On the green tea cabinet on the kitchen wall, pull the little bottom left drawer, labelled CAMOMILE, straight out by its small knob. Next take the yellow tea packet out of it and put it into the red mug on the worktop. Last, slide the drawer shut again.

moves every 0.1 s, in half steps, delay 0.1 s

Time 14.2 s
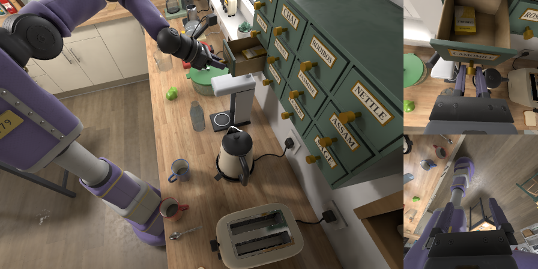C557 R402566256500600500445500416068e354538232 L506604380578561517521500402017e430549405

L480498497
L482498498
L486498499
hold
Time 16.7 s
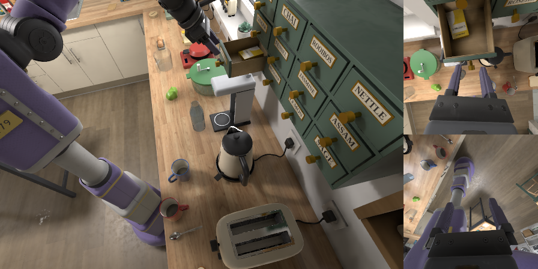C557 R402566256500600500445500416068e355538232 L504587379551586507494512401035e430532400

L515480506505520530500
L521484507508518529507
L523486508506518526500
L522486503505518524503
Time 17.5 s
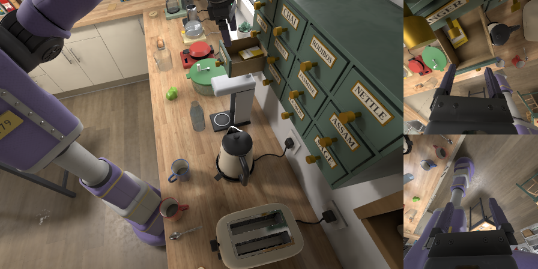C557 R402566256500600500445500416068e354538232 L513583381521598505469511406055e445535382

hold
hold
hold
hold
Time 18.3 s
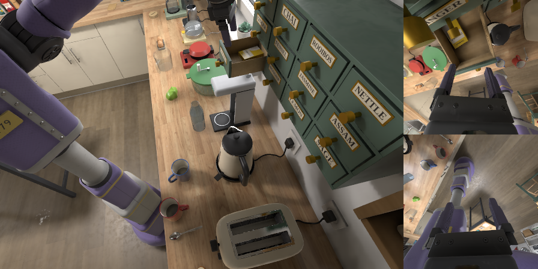C557 R402566256500600500445500416068e354538232 L512583381522597505469512406055e445535382

hold
hold
hold
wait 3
L498502501496496493460
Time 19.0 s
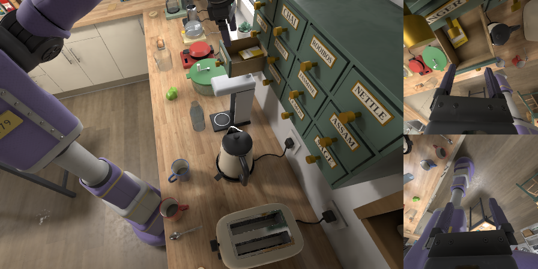C557 R402566256500600500445500416068e354538232 L512583381522597505469512406055e445535382

L504504507494490484500
L509506513491486477500
L513508515488482472500
L515510516487480470500
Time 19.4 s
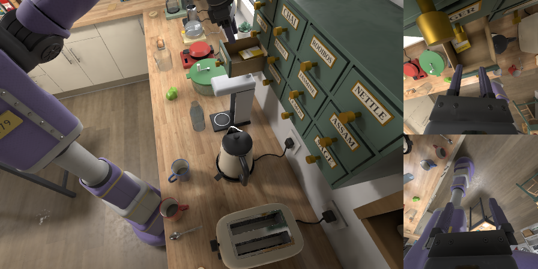C557 R401566256500600500445500416068e354538232 L516585384537593501481509402016e442536389

L515512514487480470500
L515516514486482472500
L515522514488484474500
L514532510494490482500
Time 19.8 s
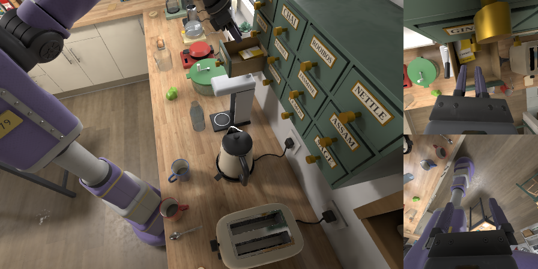C557 R401566256500600500445500416068e354538232 L521589387555583499496501400015e439540395

L513540505498494491500
L510538502499498498500
L506530501
L501522502
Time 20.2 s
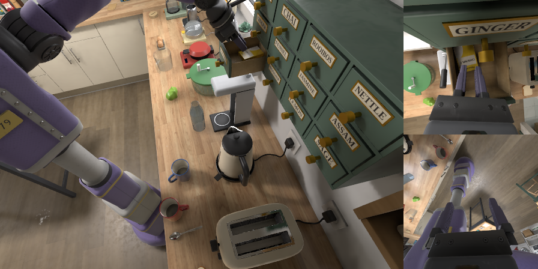C557 R402566256500600500445500416068e354538232 L524598388558581499498500400015e442544392

L498518501
L494516501
L494512499
L492506498
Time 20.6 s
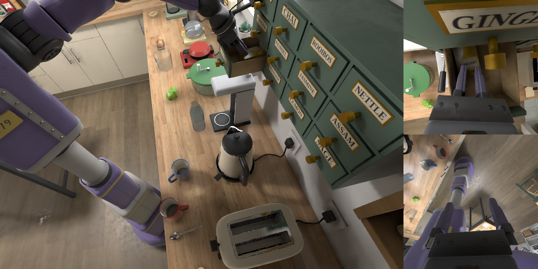C557 R401566256500600500445500416068e354538232 L525602389558581499498500400015e443546391

L492502498
hold
hold
L493500486
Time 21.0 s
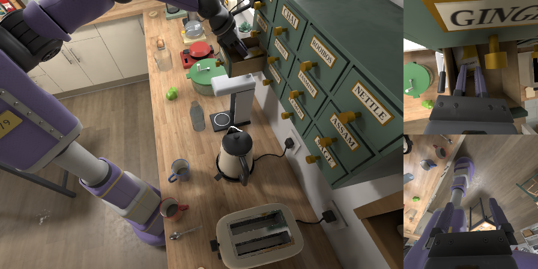C557 R401566256500600500445500416068e355538232 L525602389559581499498500400015e443546391

L492500475
L491500471
L491500471
L492500482
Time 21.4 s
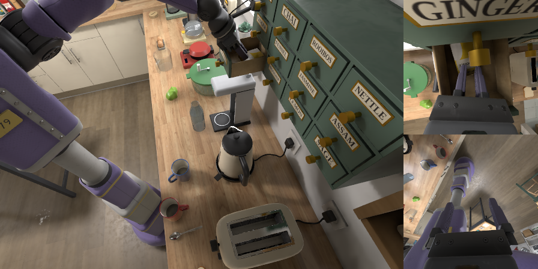C557 R401566256500600500445500416068e355538232 L525602384559581499498500400015e444544389

hold
hold
hold
L488480499
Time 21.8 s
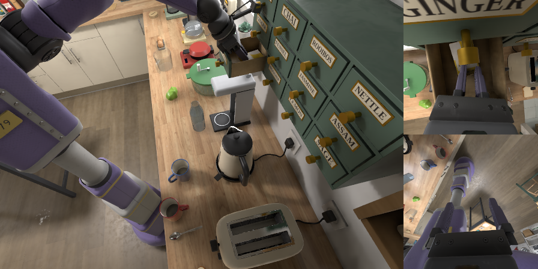C557 R401566256500600500445500416068e355538232 L525602383558581499498500400015e444544389

L482456498500500502504
L472438495503502505500
L465432494506506510513
L465446494508512516500
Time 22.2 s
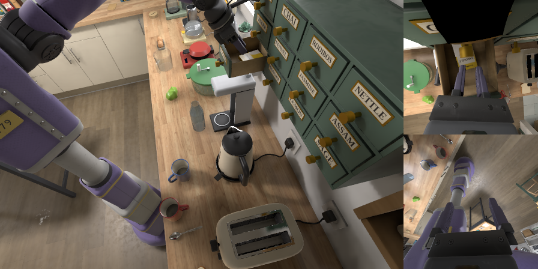C557 R402566256500600500445500416068e354538232 L521591382555583499496502400028e440539393

L468468496511516523509
L474480498514518528500
L476484496513520530509
L476486496512518528500
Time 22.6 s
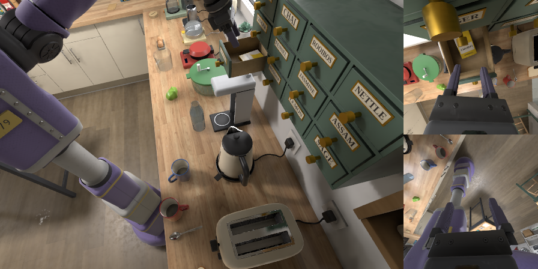C557 R402566256500600500445500416068e355538232 L516585382537593501481509402046e442536388

L476486498510516525504
L479488501509514521500
L482490500507510514500
hold
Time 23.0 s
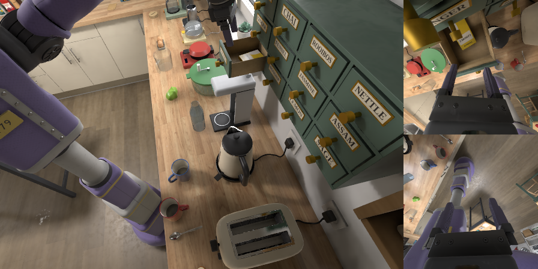C557 R402566256500600500445500416068e354538232 L513583381523597504469511405050e445536382

hold
L492498500500500500500
hold
L494498499
hold
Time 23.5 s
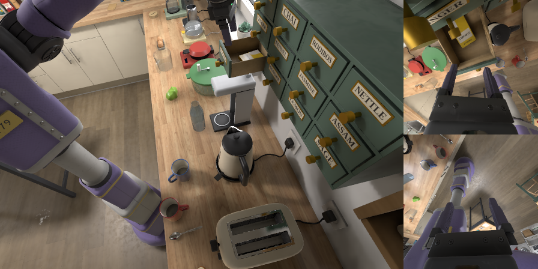C557 R402566256500600500445500416068e354538232 L513583382522597504469511406050e445536382

hold
hold
hold
L494500499499494496506
L498504500498486491500
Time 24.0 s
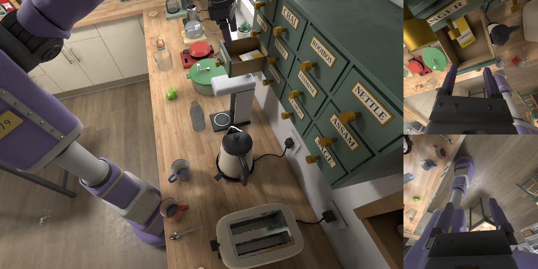C557 R402566256500600500445500416068e354538232 L513583381523597504471511405050e445536383

L502508500497476487500
L504508501496470483500
L504508501494470482500
L504508501494470482500e496492499
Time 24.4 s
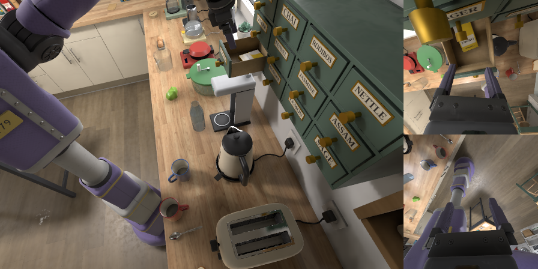C557 R402566256500600500445500416068e354538232 L515586382533594507492510401056e443535385

L506510501494468480500
L506508501496468481500
L506510501496468483500
L505514503494470482500
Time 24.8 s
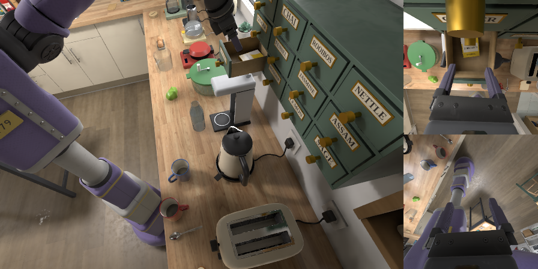C557 R401566256500600500445500416068e354538232 L518588382543589513518506402056e442533385

L505518503494472482500
L508524502495476486500
L510532502498486491500
L510536502
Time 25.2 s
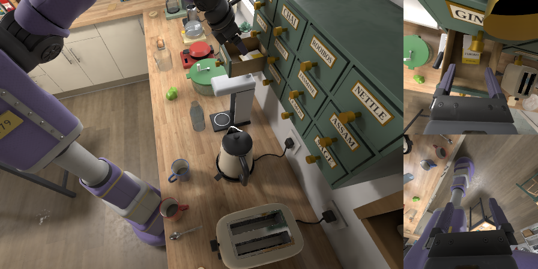C557 R401566256500600500445500416068e354538232 L521594383549585518534500406056e444535383

L508534502
L505530503500500500500
L500522502
L496516499
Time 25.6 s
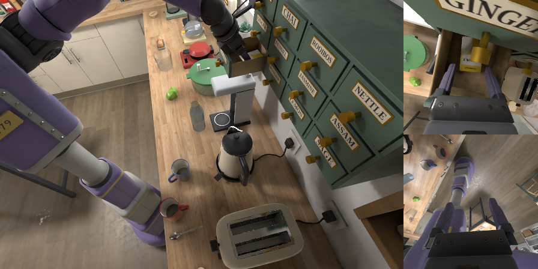C557 R402566256500600500445500416068e354538232 L524602384549585519535500406056e447540381

L494512499
L494510499
L494506499
hold
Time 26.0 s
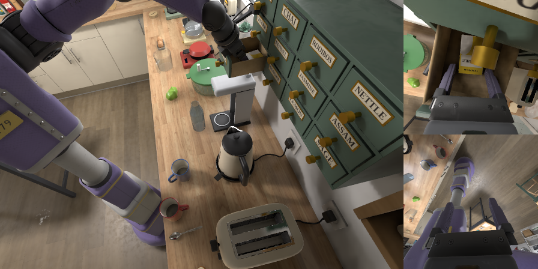C557 R401566256500600500445500416068e354538232 L524604384550585518535500406056e448542380

hold
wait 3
L492496500
hold
hold
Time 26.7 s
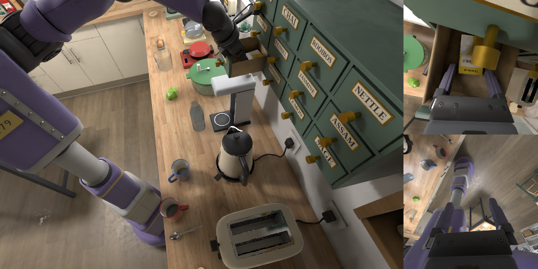C557 R401566256500600500445500416068e354538232 L524604384549585518535500406056e448541380

hold
L494496499500500500497
L494496499500500500496
hold
L492498500
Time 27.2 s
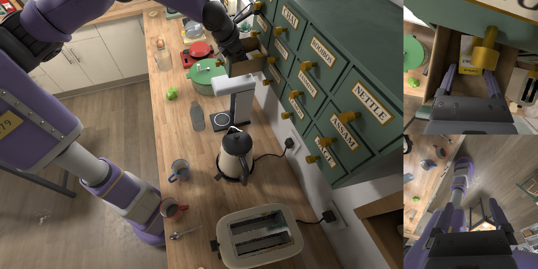C557 R402566256500600500445500416068e354538232 L524604384549585518534500406052e448541380

L492498500500500500497
hold
L494496499500500500497
hold
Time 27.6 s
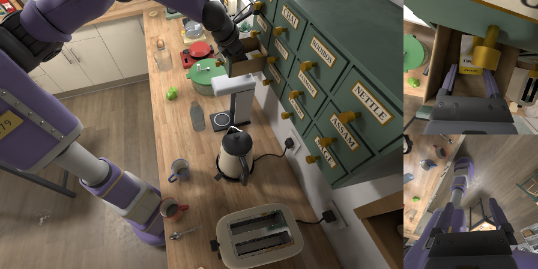C557 R401566256500600500445500416068e354538232 L524604384549585518534500406046e448542380

L492498498500500498497
hold
L492498500500500500500
hold
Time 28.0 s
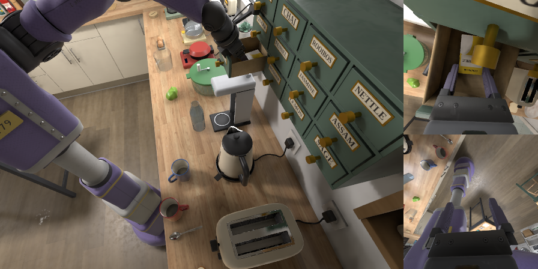C557 R401566256500600500445500416068e354538232 L524604384550585518535500406045e448541380

hold
L492484498
L488470497500500502500
L484464498499500504500
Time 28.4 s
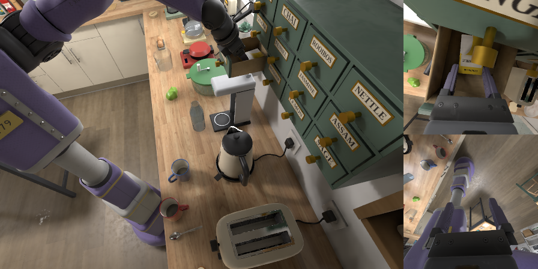C557 R402566256500600500445500416068e354538232 L523601383549585518534500406045e447540381

L480466497499500504500
L477470494499500504500
L475470494499500506500
L472472495501500506500
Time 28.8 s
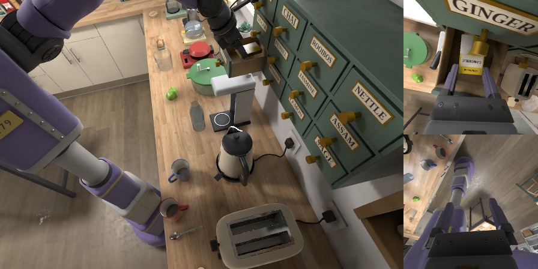C557 R401566256500600500445500416068e354538232 L520595383546587517534500406045e444535383

L472474495501500506500
L470474495499500506500
L468476494
L466478494499498504500
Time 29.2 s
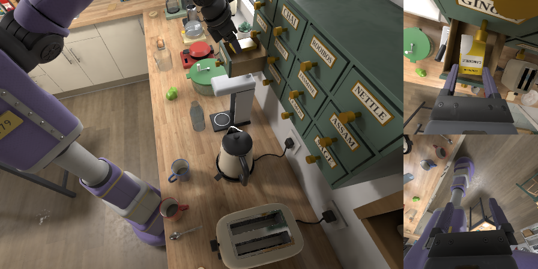C557 R402566256500600500445500416068e354538232 L515590382542589517534501406045e441531386

L461478493e485474503
L455476491500500498500
L449478490502502492500
L453484491507510489500
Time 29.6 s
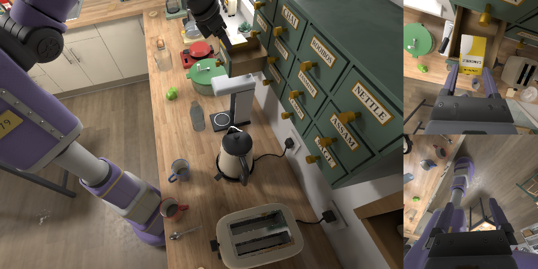C557 R402566256500600500445500416068e354538232 L506585380544588517534501406045e434524389

L461490493513520487500
L468496494519534490500
L475498494524544495500
L479498493525548498500
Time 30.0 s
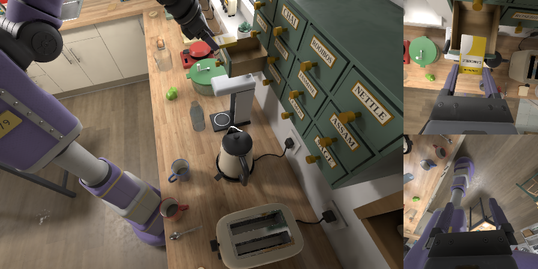C557 R401566256500600500445500416068e355538232 L500584379554583517511512401045e428520392

L479498493527552498500e484488500
L477498494527552498500
L475498494527552498500e482500514
L476500490529554499500e485508521
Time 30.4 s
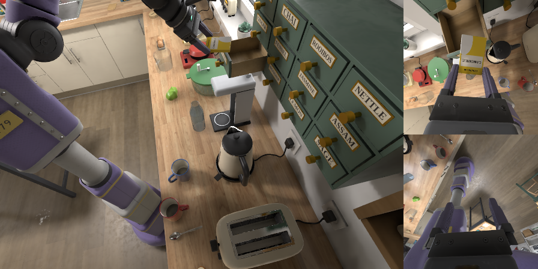C557 R402566256500600500445500416068e355538232 L496584377561579510473533409045e423518394

L476506488532556497500
L475512484534558496500
L474520479534560494500
L474532473537564492500
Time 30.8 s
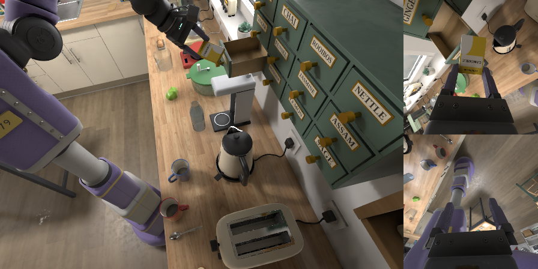C557 R401566256500600500445500416068e355538232 L491587374566575502440554441045e420519397

L472546464542566489500
L470560456545568486500
L469570449545572482500
L468574445544572480500
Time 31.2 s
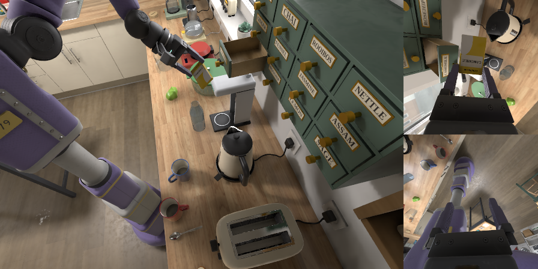C557 R401566256500600500445500416068e355538232 L485600364571570490430571498045e425530402

L467574441544572480500
L464574436546570480500
L460574429544570478500
L455574423543568473500
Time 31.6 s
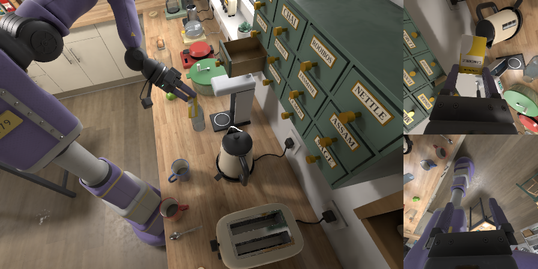C557 R402566256500600500445500416068e355538232 L478617350571565474456571555045e432551404

L450572418542564471500
L447566413538558470500
L446560407534554469500
L445560402532552469500
